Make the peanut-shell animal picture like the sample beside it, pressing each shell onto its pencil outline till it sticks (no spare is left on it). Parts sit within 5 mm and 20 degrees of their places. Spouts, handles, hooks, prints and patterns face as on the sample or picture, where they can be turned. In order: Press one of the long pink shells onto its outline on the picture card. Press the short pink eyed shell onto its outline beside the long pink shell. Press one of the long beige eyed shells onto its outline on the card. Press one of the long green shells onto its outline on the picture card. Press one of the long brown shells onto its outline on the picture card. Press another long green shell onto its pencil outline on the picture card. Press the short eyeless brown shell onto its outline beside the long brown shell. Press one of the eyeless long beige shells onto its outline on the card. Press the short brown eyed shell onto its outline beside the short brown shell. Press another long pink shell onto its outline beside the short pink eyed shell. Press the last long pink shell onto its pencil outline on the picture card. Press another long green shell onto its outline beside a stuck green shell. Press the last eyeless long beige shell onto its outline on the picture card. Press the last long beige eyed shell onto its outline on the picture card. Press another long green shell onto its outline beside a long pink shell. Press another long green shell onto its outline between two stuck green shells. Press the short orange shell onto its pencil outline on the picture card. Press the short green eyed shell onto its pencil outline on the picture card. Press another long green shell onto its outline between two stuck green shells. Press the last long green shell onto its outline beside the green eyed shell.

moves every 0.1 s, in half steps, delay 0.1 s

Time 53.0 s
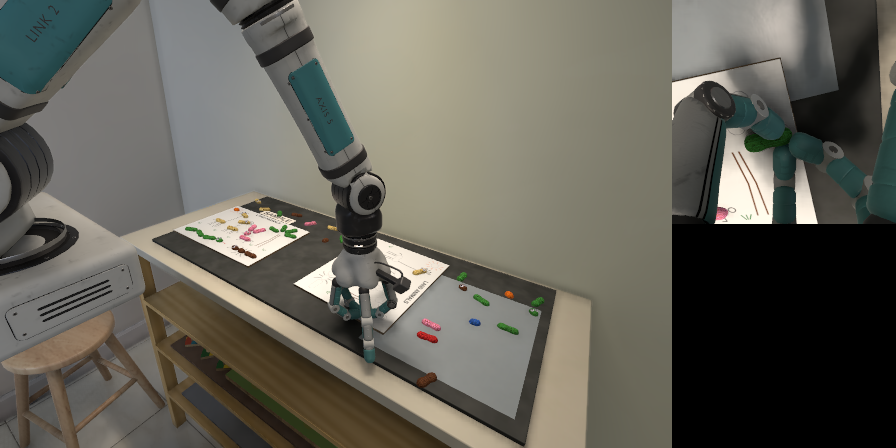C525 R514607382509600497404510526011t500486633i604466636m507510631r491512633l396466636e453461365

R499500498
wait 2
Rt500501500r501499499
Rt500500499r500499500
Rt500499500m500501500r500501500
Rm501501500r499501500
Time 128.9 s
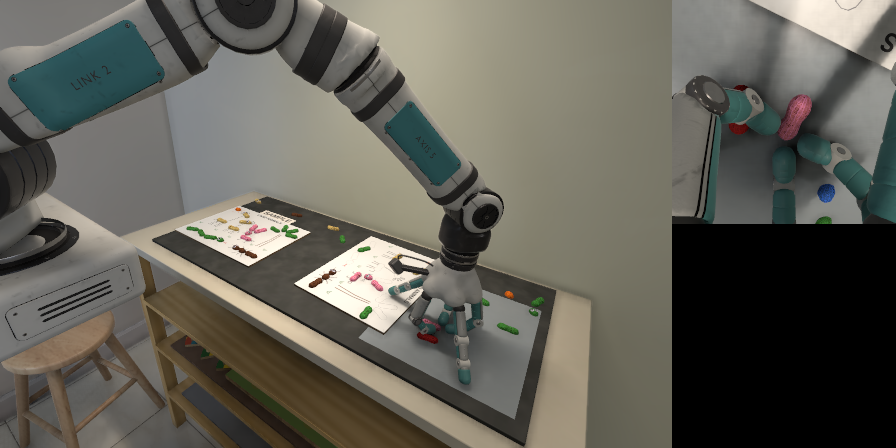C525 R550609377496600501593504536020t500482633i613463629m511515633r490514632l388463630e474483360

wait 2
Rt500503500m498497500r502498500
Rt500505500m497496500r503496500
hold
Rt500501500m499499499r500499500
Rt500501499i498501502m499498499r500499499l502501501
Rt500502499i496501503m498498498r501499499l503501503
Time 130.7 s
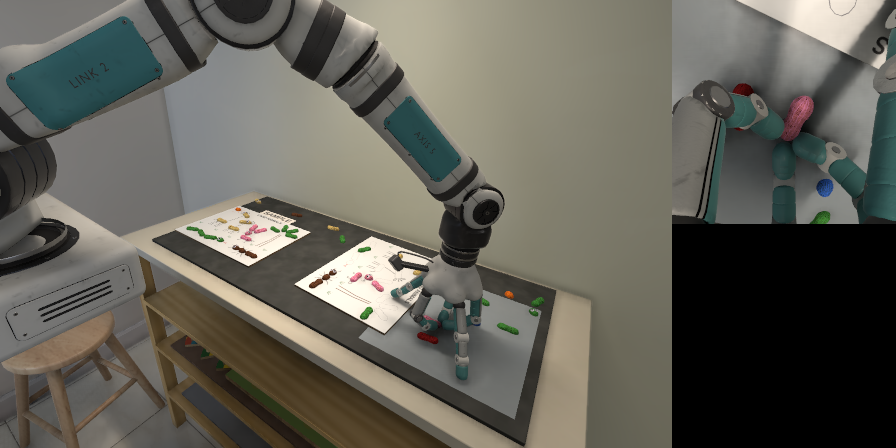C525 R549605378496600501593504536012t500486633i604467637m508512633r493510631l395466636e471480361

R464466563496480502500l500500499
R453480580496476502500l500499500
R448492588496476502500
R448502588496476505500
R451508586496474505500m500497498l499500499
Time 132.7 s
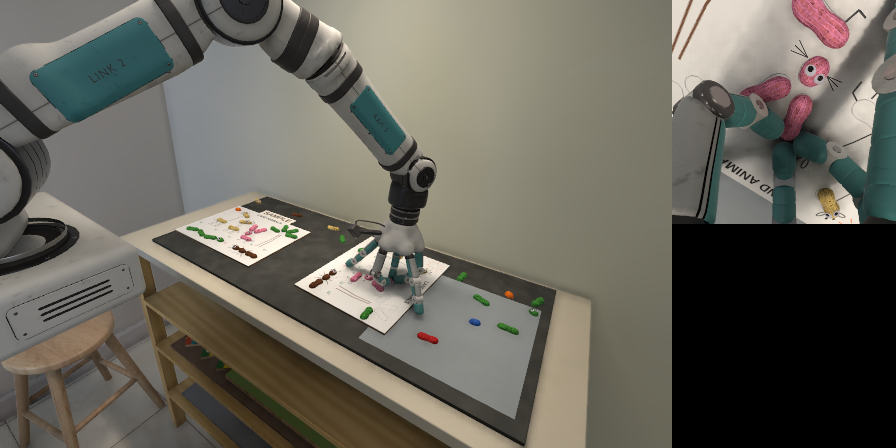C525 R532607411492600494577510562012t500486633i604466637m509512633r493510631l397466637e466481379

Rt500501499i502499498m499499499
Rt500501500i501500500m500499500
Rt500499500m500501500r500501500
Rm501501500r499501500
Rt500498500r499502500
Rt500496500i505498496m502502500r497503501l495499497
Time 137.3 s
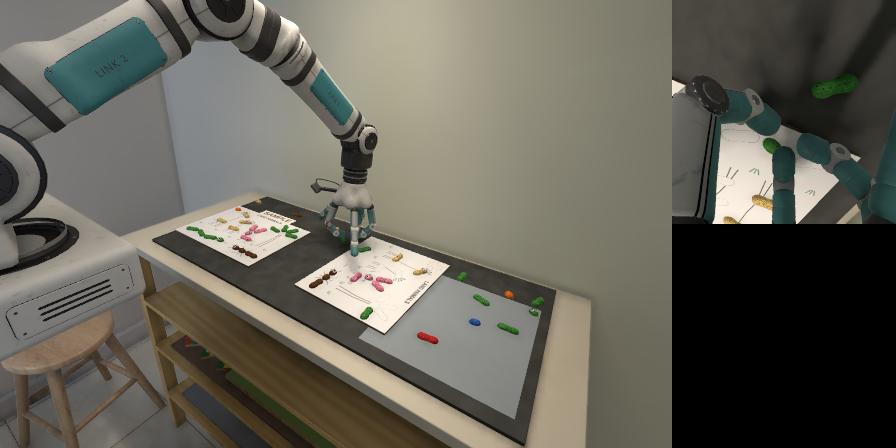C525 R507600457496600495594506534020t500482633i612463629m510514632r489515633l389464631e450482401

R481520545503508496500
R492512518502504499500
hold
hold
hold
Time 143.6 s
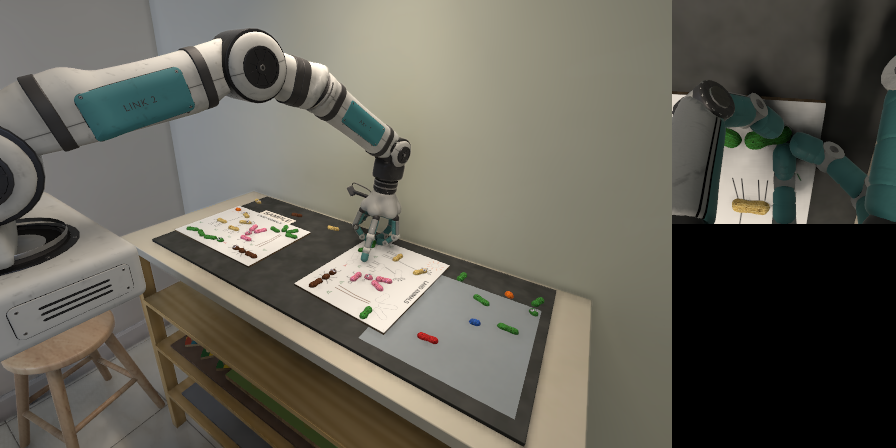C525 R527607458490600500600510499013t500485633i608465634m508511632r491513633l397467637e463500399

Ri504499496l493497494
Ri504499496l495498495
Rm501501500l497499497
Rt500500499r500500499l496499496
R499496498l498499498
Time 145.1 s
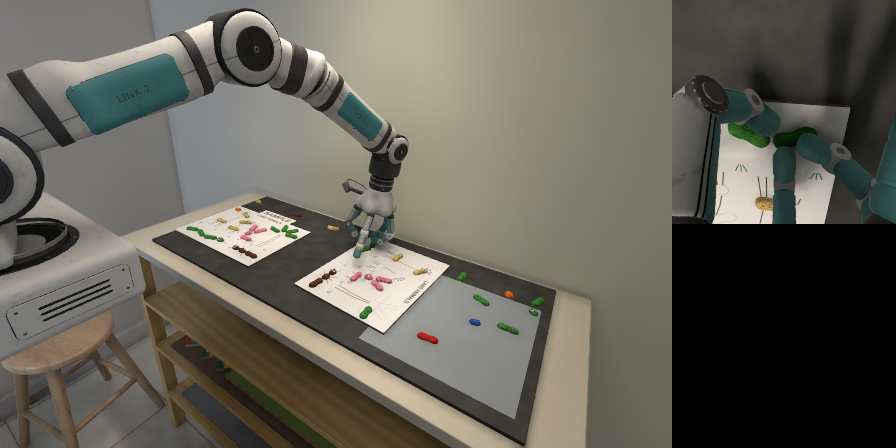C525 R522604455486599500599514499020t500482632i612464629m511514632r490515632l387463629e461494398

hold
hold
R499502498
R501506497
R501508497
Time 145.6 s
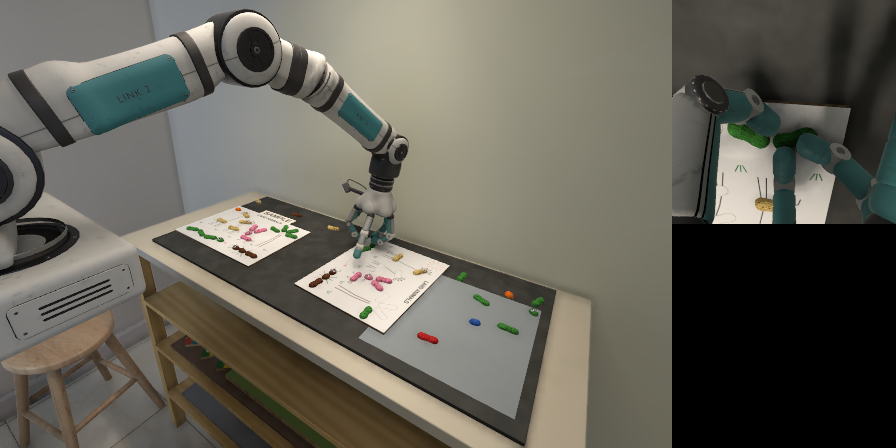C525 R523605455486599500599514499020t500482632i612464629m511514632r490515632l387463629e462495398

R501508497
R498506496
R498508496
Rm500501502r500500501
Rm500502503
R496506497r500501502
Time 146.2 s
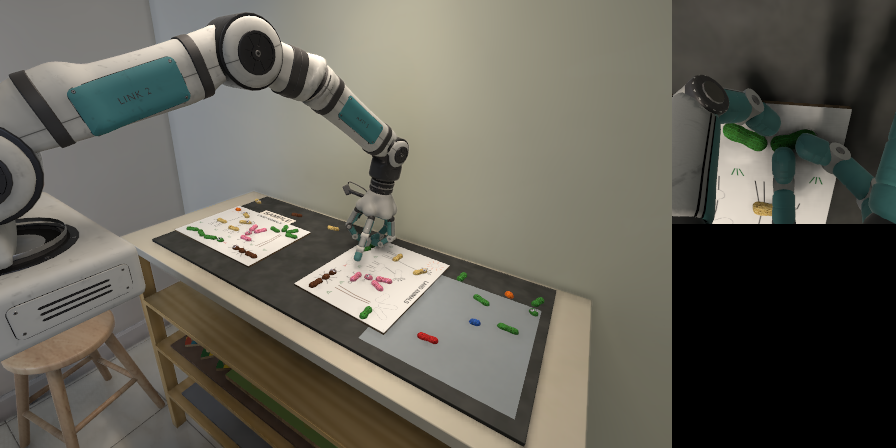C525 R523606455487599500599513499018t500482632i612464629m510513631r490514632l387463629e462495398

Rm500503503
R496504497m500503503r500502502
R496496497m501504504r500502503
R495486498
R490476503500494500500r499501502
R485468510500484500500m500501500r500500499
R472472524499470498500m500499498r500499498
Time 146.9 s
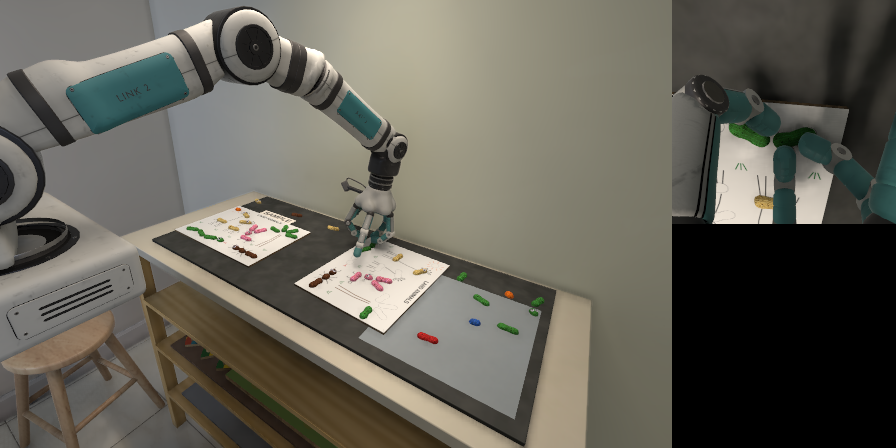C525 R521601456487599499599513504022t500482632i612464629m511516635r489515634l387463629e460492398

R464482538499456494500
R457492542501450493500
R453496544502448495500
R453498544502448495500m500499500
R453500544502448495500
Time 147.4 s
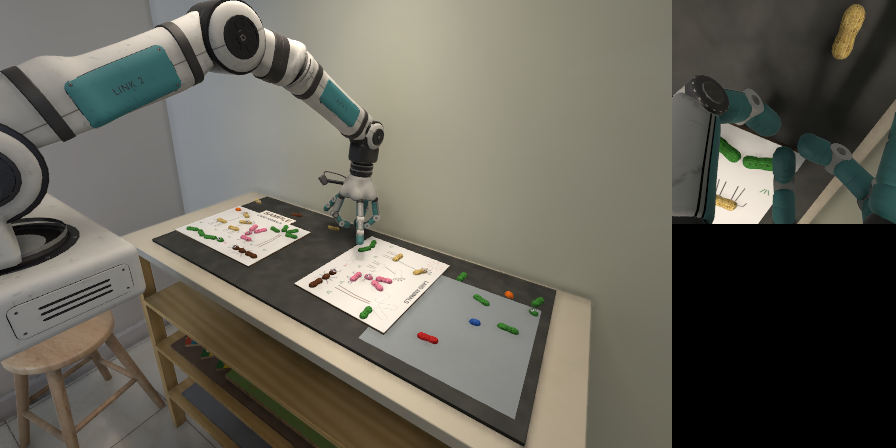C525 R510599468493600495588508547020t500482632i612464629m511515633r489515632l387463629e453490404

R457504542503450494500
R459510538503454494500
R470516528503464496500
R479520516502478499500
R491514505502490499500
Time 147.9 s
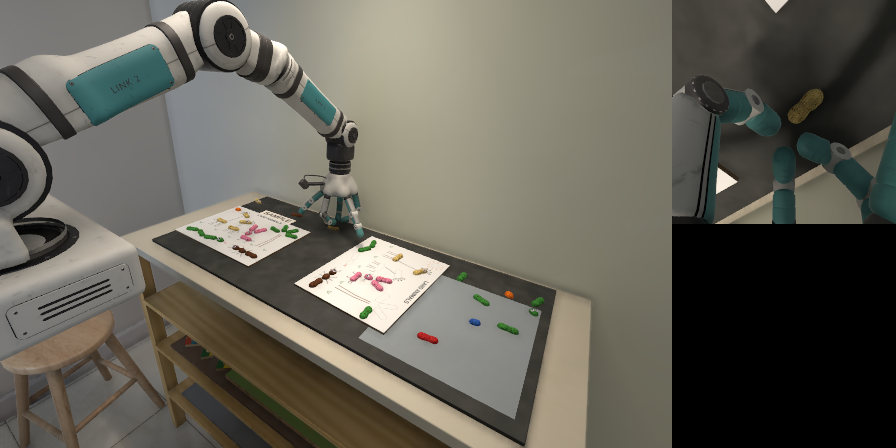C525 R501603477500600495565504576020t500482632i612464629m511514633r489515632l387463629e447490409

hold
hold
hold
R504502500
R506508503
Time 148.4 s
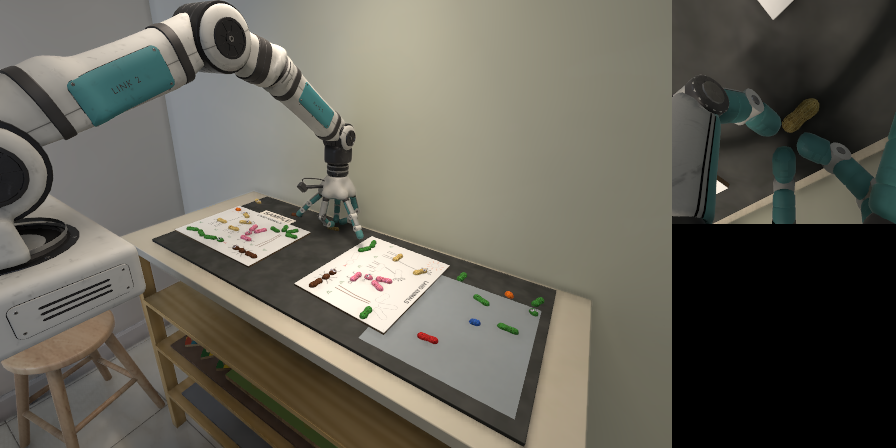C525 R501604477500600496564503577020t500482632i612464629m511514633r489515632l387463629e447491409

R506512503500502500500
R506512503
R505512502
R504512498
R501510497
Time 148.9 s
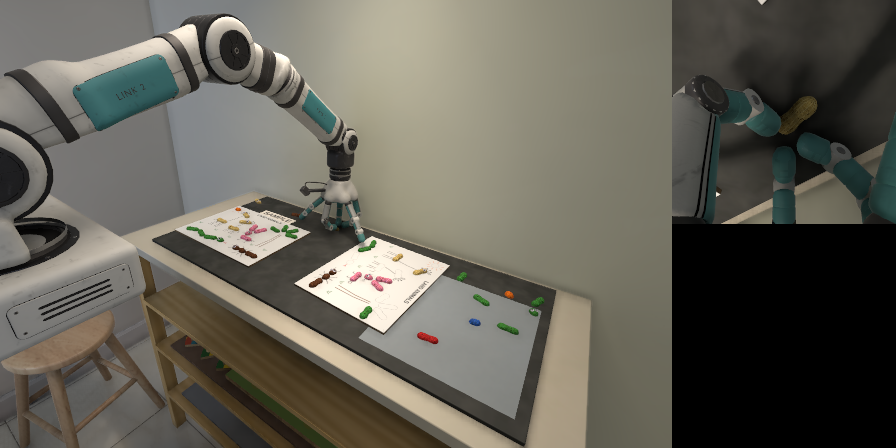C525 R503608478500600496565503576020t500482632i612464629m511514633r489515632l387463629e448495411

R501506497
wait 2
Rt500501500m499499500r501499500
Rt500504500m497496500r503496500
hold
Rt500504500m497497500
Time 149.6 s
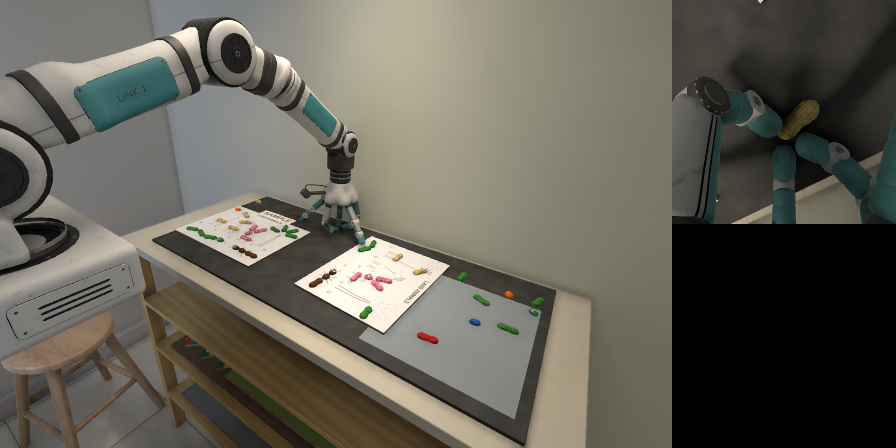C525 R503609478500600496565503576014t500485632i612464629m509512632r491512633l387463629e449495411

Rt500501499i499500501m499499499r501499499l502501502
Rt500501499i496501504l504501504
Rt500502498i495502504m498498498r501499499l505502505
Rt500502499i494502505l506502505
Ri497501503m499498499l503501502
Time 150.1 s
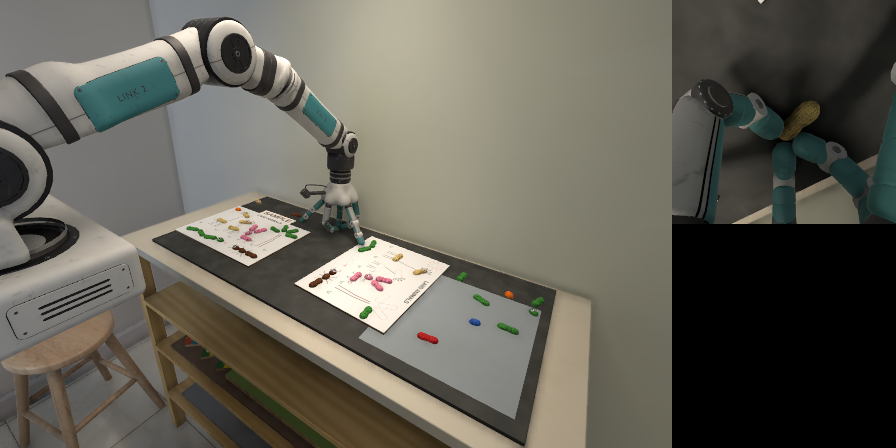C525 R503609478500600496565503576012t500486632i609465632m508512632r493510632l391465632e449495411

Ri495502504
Rl504501503
Ri497501502l505501504
Ri496501503
R499496498
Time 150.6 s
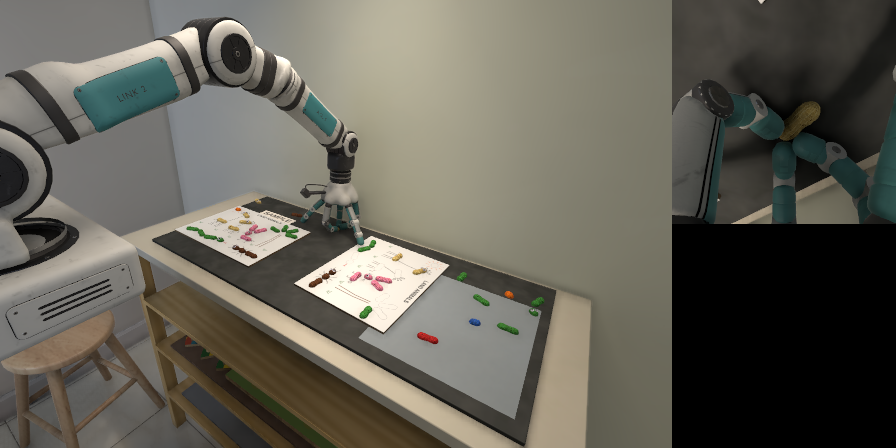C525 R503609478500600496565504576012t500486632i608465633m509512633r493510631l392465633e449495411

R499488498
R503474494500496500500
R507458485500488500500
R517456468500474500500
R529466448499458503500
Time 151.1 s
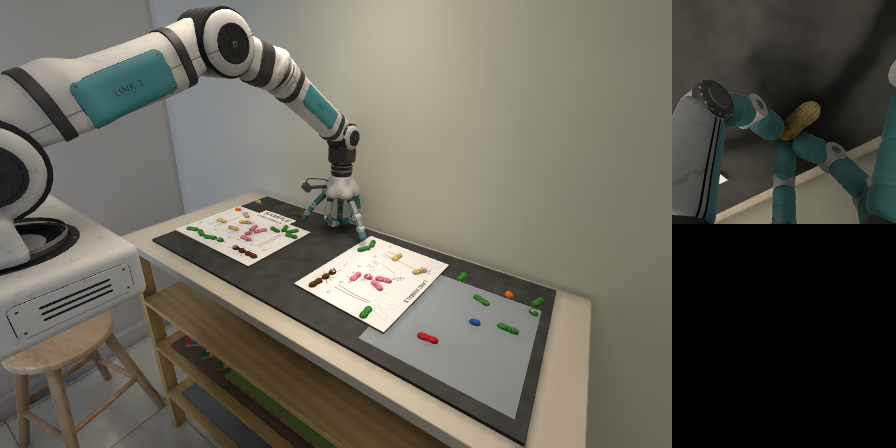C525 R505601475500600496557504582012t500486632i605466636m509512633r493510631l396466636e448490408

R535482435497448504500
R540492431496444502500
R540496431498442501500
R540498431498440501500
R540498431498440501500
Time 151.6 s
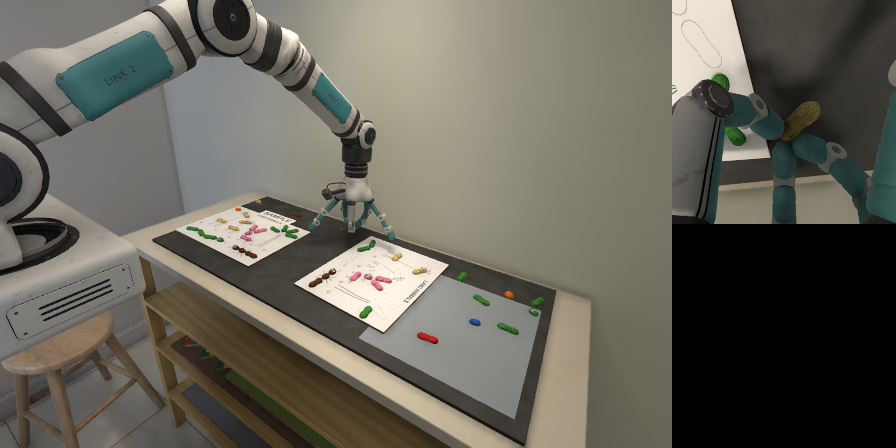C525 R515599457501600494508506600012t500486632i605466636m509512633r493510631l396466636e452483400

R540498431496440502500
R539498429496440500500
R539500429497442499500
R538502431497442499500
R536508432497442499500
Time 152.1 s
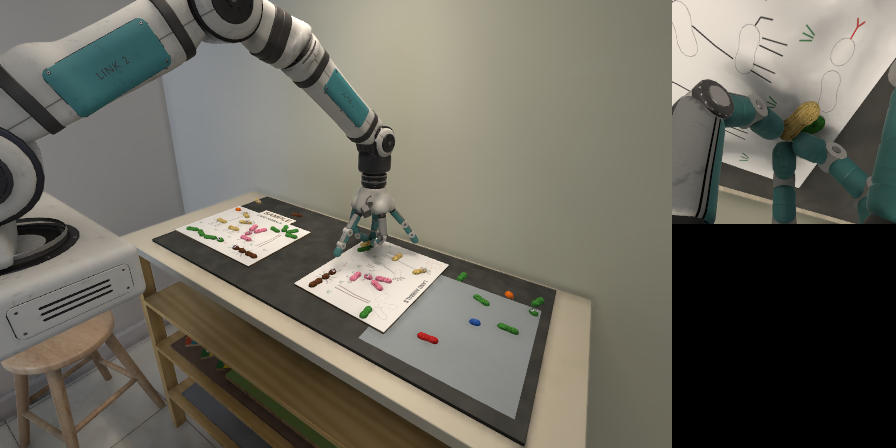C525 R526600439504600493454508588012t500486632i605466636m509512633r493510631l396466636e457479391

R531514444497452499500
R522520461497468499500
R511516478499482498500
R502508492
hold
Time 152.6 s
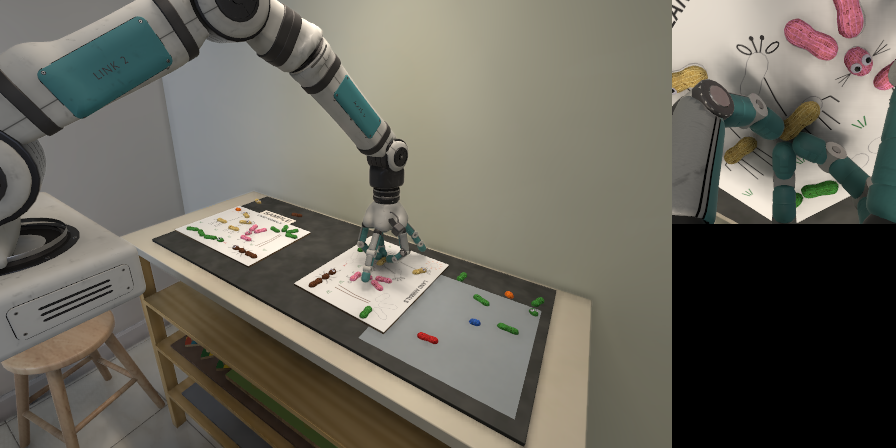C525 R531604430507600493432509573012t500486632i605466636m509512633r493510631l396466636e460479388

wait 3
R497498499
hold
R497498499
hold
hold
R496506500500498500500
R493512504500496500500
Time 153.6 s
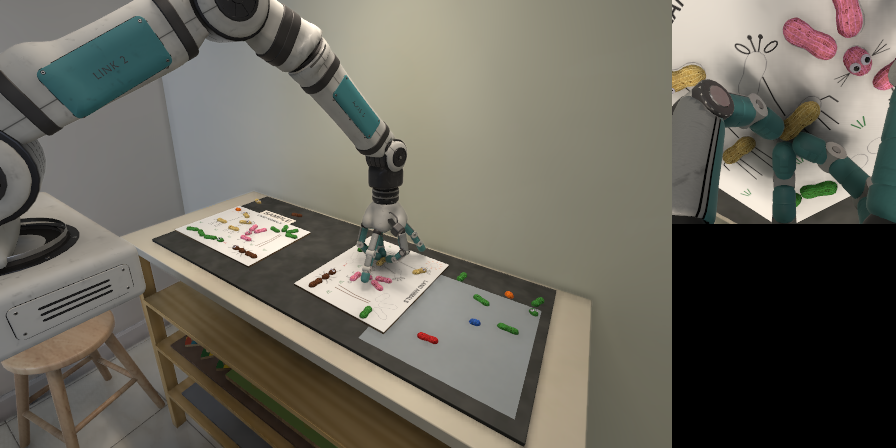C525 R530604430507600493432510573012t500486632i605466636m509512633r493510631l396466636e459480388

R493512504500496500500
R496508502
R499504498
R499502498
hold
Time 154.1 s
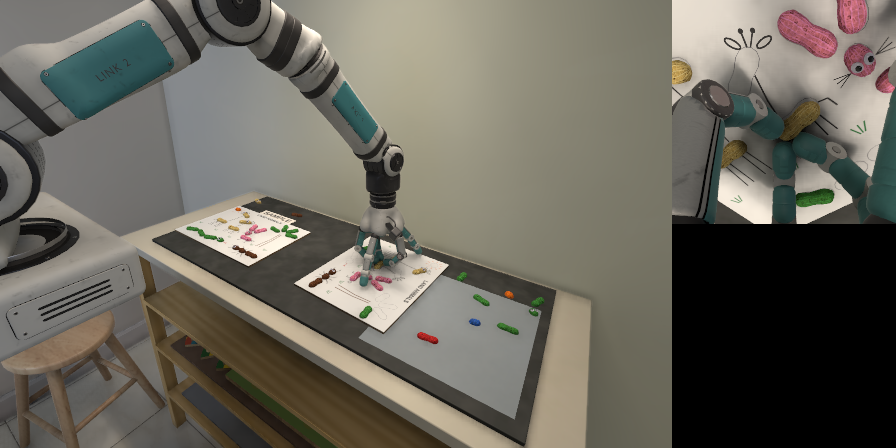C525 R529607431507600493431510571012t500486632i605466636m509512633r493510631l396466636e460481389

hold
hold
Rt500501500m500498499
Rt500500501m500499500
Rt500499500m500501500r500501500
Rm500501500r499501500
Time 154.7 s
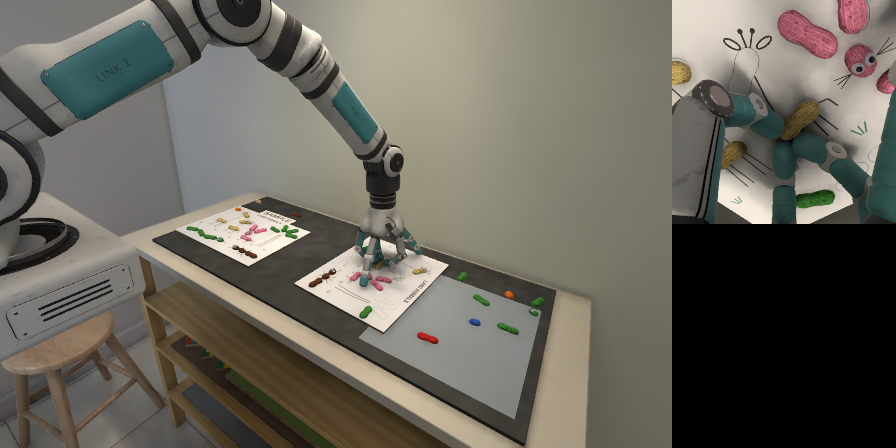C525 R529607431507600493431510571012t500486633i605466636m509512633r493510631l396466636e460481389

Rt500498499i501500499m501502500r498503500l499500499
Rt500497500i504499496m502502500r497504501l495499496
Ri506498495l493498495
Ri506498495r498502501l493498495
R499496498l495499496
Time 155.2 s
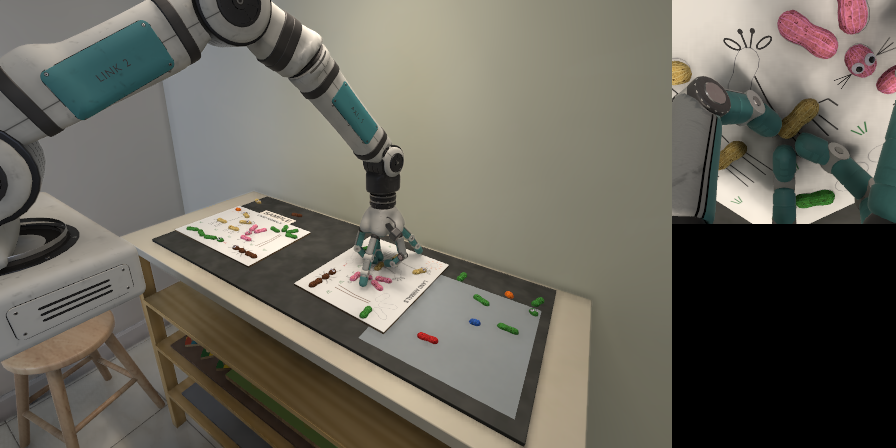C525 R529607431507600493431510571019t500482633i608465633m510514633r490514632l391464632e460481389

R499494498i503499498
R499492498i502499498l499500499
R499488498
R500486491499500498500
R501486481495500496500l498499498
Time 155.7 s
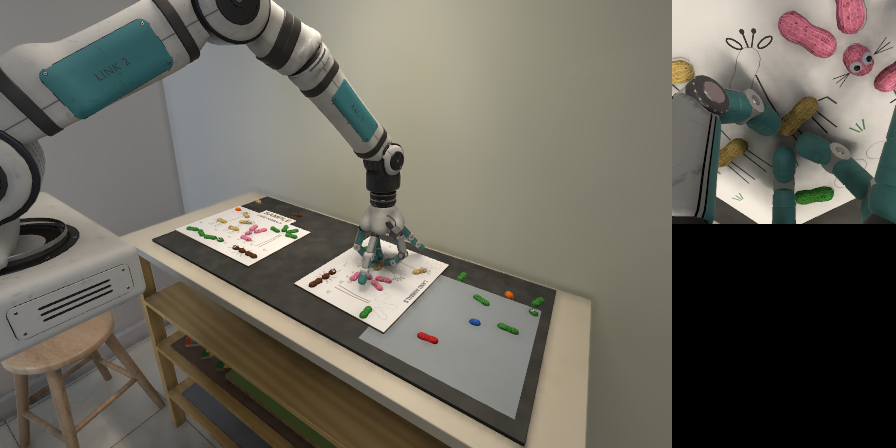C525 R529605430507600493431510571019t500482633i612463630m511514633r490514632l389464631e459479388

R502490474494500494500
R499496473
R499498478l499500499
hold
hold
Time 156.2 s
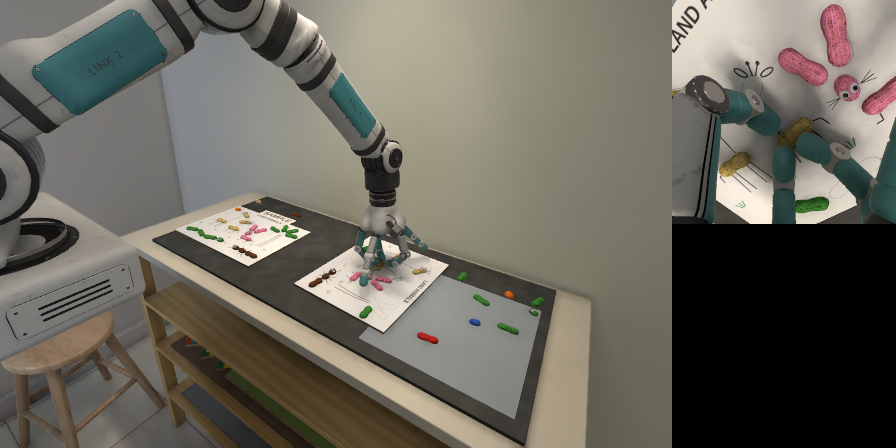C525 R530604425510599491431514571019t500482633i612463629m511514633r490514632l387464629e458477386

hold
R499502498
R501506497
R501508497
R500508500
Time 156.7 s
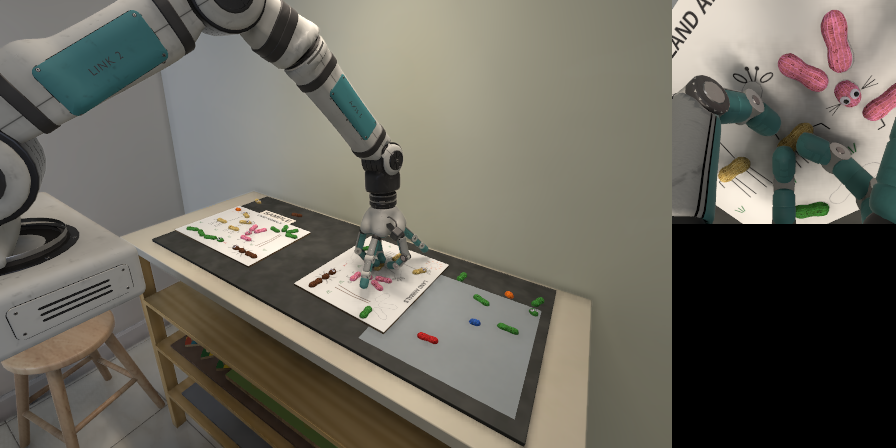C525 R530605424510599490431514571019t500482633i612463629m510514632r490514632l387464629e459478386

R499508498
R499508498r499501501
Rm500502501
Rr499502502
Rm499503502r499503503
hold
Rm499503503r498503504
R498496496
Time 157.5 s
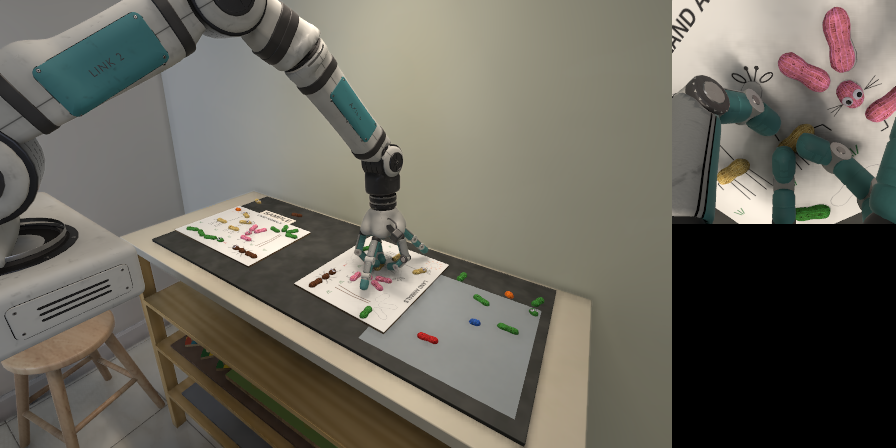C525 R530606425510599491431513571018t500482633i612463629m511513631r490513631l387464629e459478387

R497486499498498501500m499503503r498504504
R487476509498494501500r498503503
R472468524500490500500m501500500r500501500
R447474549502480499500m501499499r501499498
R426482573503472501500r501498498
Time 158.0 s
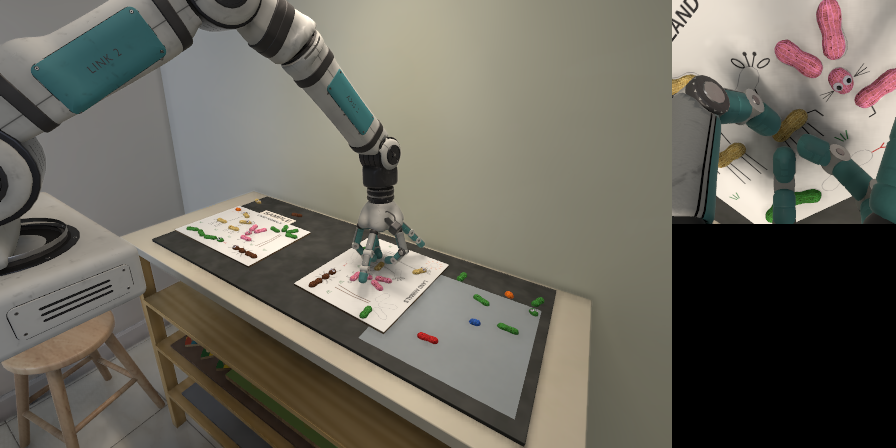C525 R526601429510599491427513567022t500482633i612463629m510516634r489516634l387464629e454474388

R414490584501468502500m500499499
R411494587501466502500
R411498587502464504500
R410498586502464504500
R410498586504466503500
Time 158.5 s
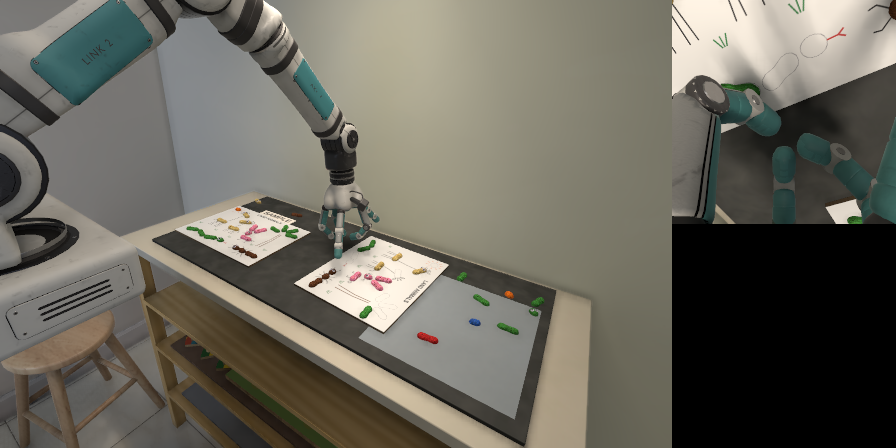C525 R503599452511599495409512541020t500482633i612463629m511515633r489515633l387464629e443471398

R411498587504466503500
R412498589502464504500
R413500586502464504500
R413500586502466504500
R414498588502466504500
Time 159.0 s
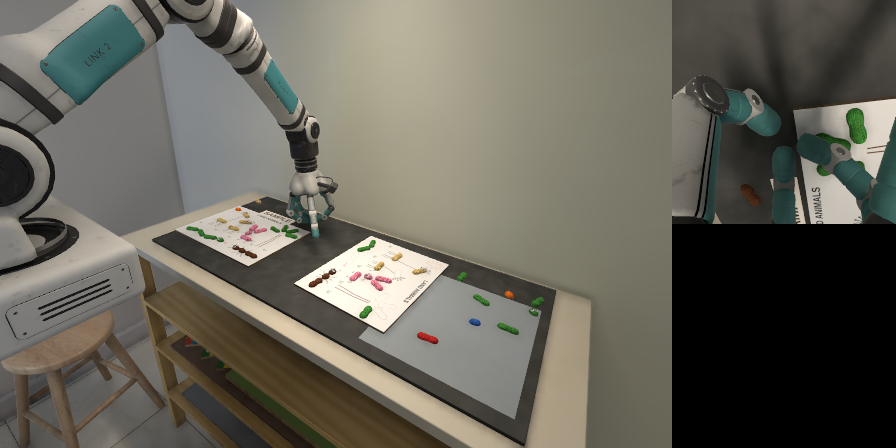C525 R479599477509600500401509509020t500482633i612463629m511515633r489515633l387464629e432474408

R414498588502466504500
R413498586502466504500
R413498586502464504500
R414498588502464504500
R414498588500466504500
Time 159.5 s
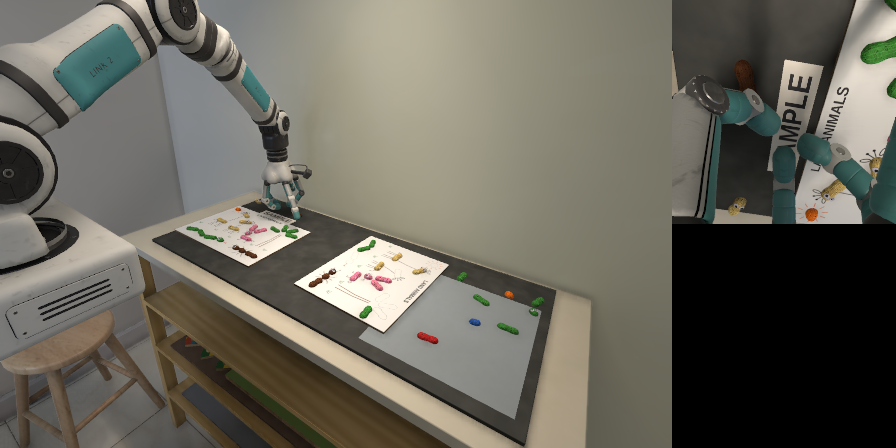C525 R456599502506600503403507476020t500482633i612463629m511515633r489515633l387464629e422484419

R416500589500466504500
R426504586502468504500
R437508580502472504500
R451514565501478502500
R468520545501486502500
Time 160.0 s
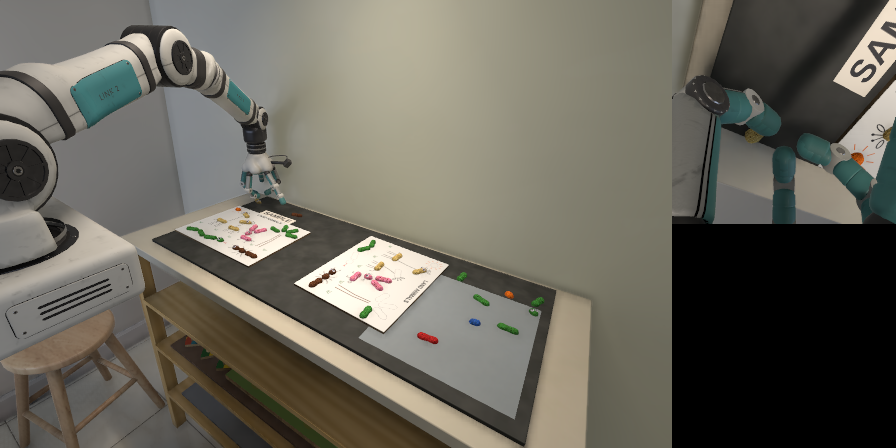C525 R435601525502600503414504449020t500482633i612463629m511515633r489515633l387464629e414505430

R485514522501492502500
hold
R499496498
hold
hold
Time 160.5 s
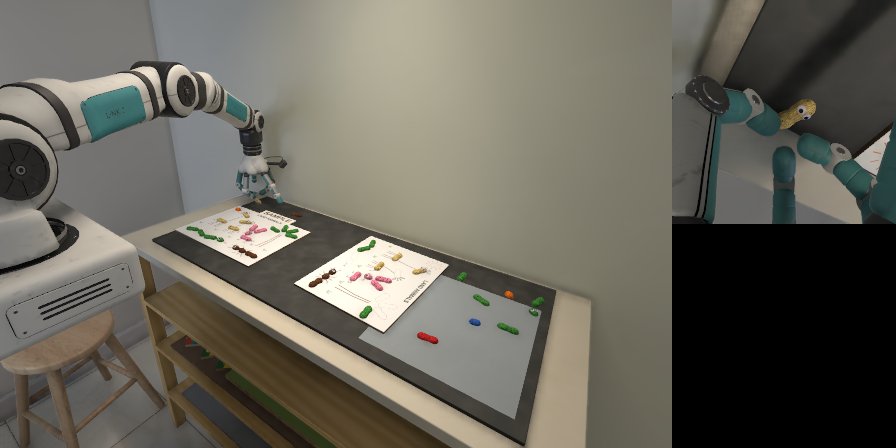C525 R432604530501600504417503445020t500482633i612463629m511515633r489515633l387464629e414512431

hold
hold
R503496494
hold
hold
hold
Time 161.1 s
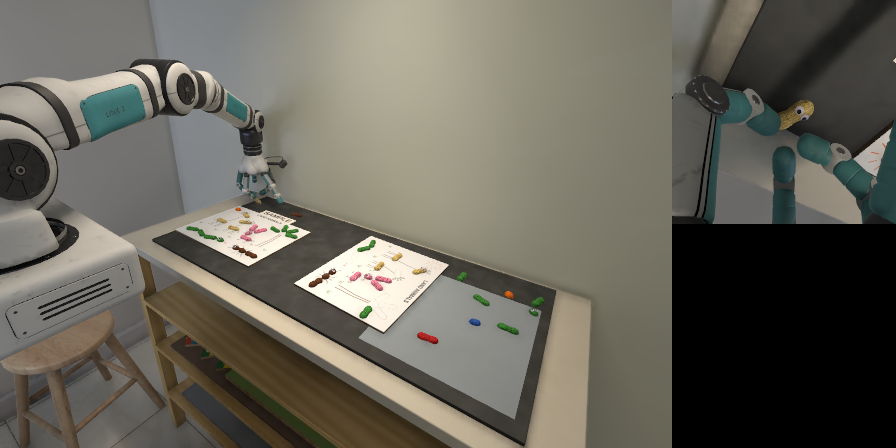C525 R433604530501600504417503445020t500482633i612463629m511515633r489515633l387464629e414511431

R494508501502498499500
R490518503502494499500
R492520502500494500500
R497514499
R501508497
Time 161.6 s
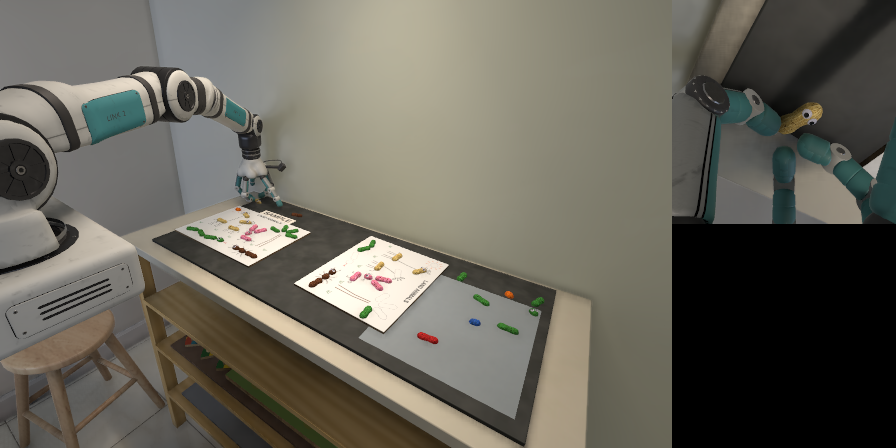C525 R431608531501600504418503442020t500482633i612463629m511515633r489515633l387464629e413515432

R500506496
hold
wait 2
Rt500503500m498498501r502497500
Rt500505500m497496501r503496500
R501498497t500505500m497496500r503496500
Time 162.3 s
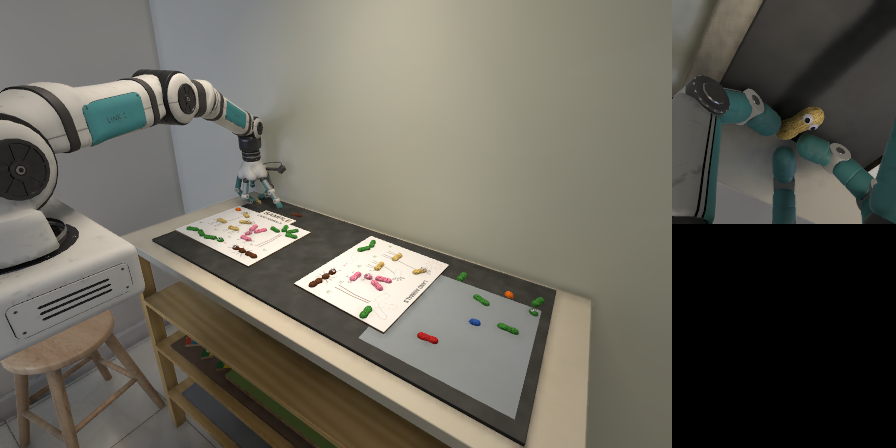C525 R431609531501600504418503442018t500483633i612463629m510514632r490514633l387464629e413516432

Rt500501499i500500501m499499499r501499499l501500501
Rt500501498i498501503m499498498r501499498l504501503
Rt500502499i496502504r501498499l505501504
Ri495502505m499498499l504501504
Ri497501503l505501504
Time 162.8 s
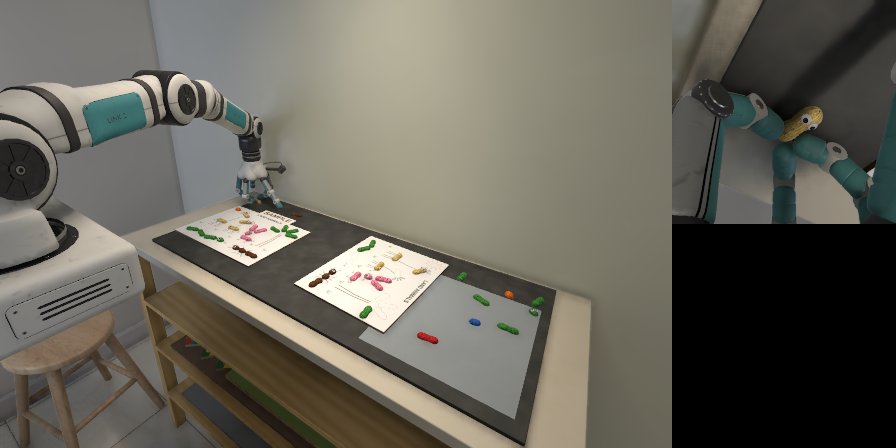C525 R431609531501600504418503442012t500486632i610464632m509512632r493510632l391465632e413516432

Rt500502499
Rm499497499l503501502
Rl502501502
R501494497
R501486497
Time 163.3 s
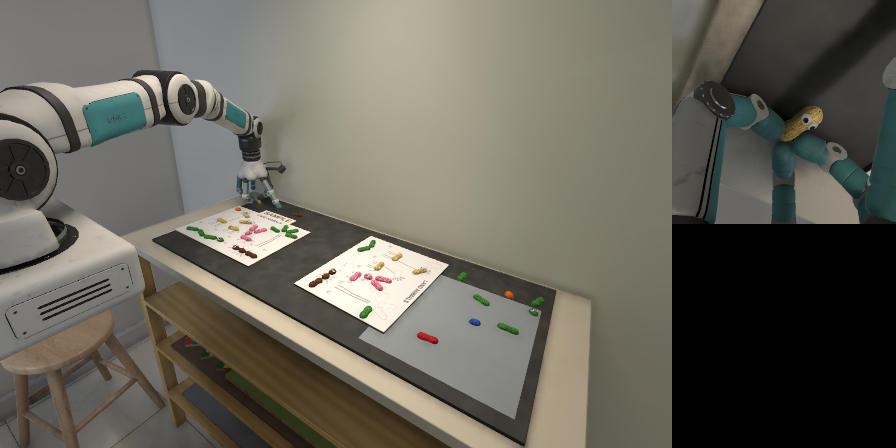C525 R431609531502600504418503442011t500486633i609465633m509513633r493509632l395466636e413516432

R506472490i499500501l500500499
R515458478500504500500l498499498
R533456459500508500500l499499499
R552466437500512500500l501500501
R569478421502516499500
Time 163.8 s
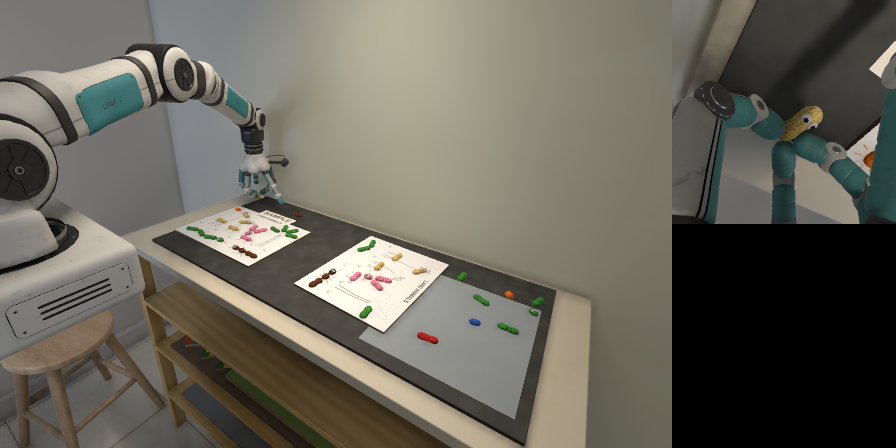C525 R438600523502600504415504447011t500486633i608465634m509513633r493509632l394465635e416499428

R579488416501518497500
R585496415499518498500
R587498414499520498500
R587498414499520498500
R587498414499518498500
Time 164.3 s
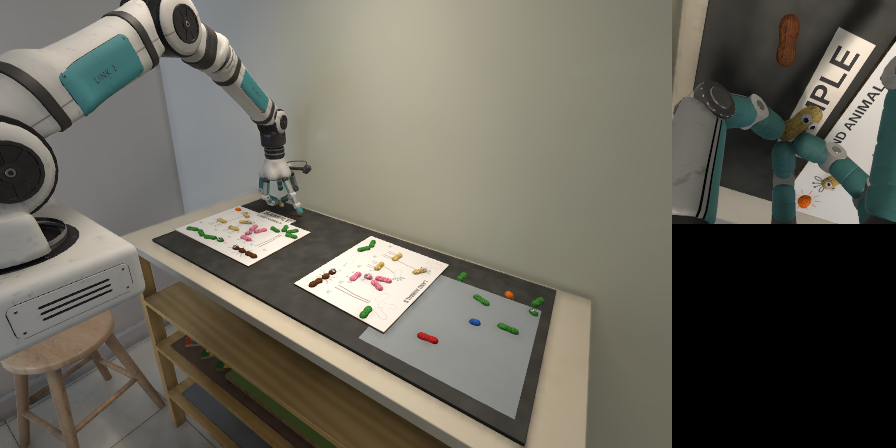C525 R460599500504600504407505463011t500486633i608465634m509513633r493509632l396466637e426483417

R587498414499518498500
R587498414499520498500
R588498415499520498500
R588498415499518498500
R588498415499518498500
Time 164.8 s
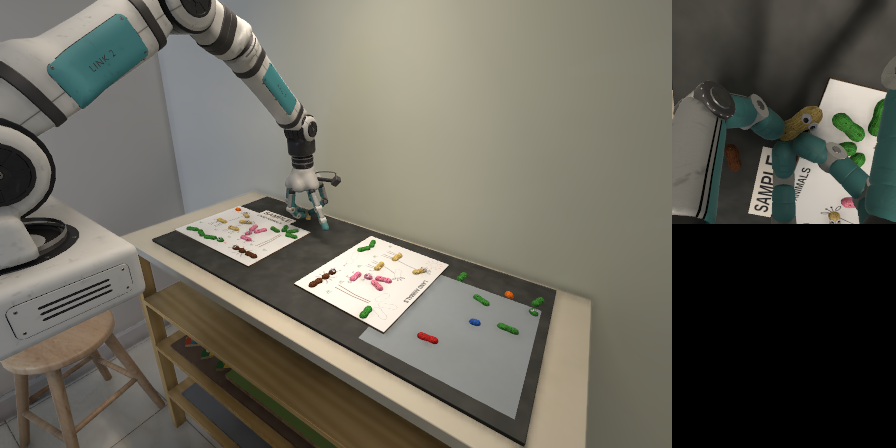C525 R484599477506600503402506480011t500486633i608465634m509513633r493509632l396466637e437475406

R587498414499520498500
R587498414499520498500
R588498415499518498500
R588498415498518496500
R588498415498520496500
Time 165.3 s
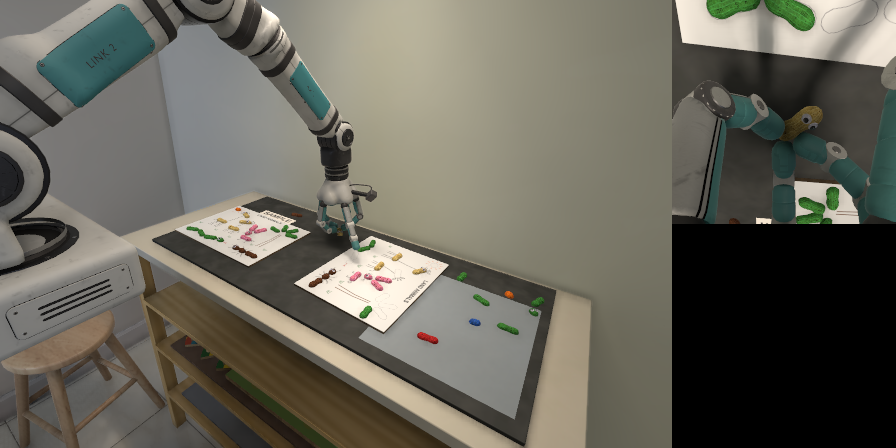C525 R508599454507600501400508497011t500486633i608465634m509513633r493509632l397466637e447474396

R588498415499520498500
R587498414499518498500
R586502416499518498500
R584508420499520498500
R573514428499516498500
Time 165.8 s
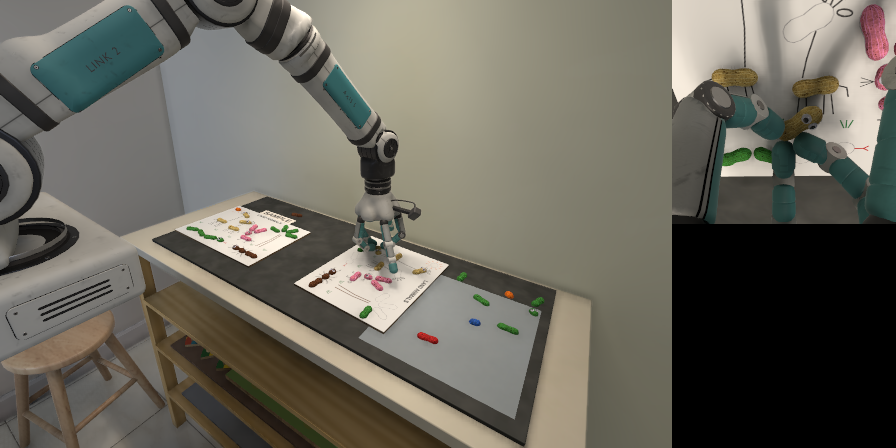C525 R531600432508600499402508515011t500486633i608465634m509513633r493509632l397466637e458477386

R552518449499510498500
R529518470499506498500
hold
R501500497
hold
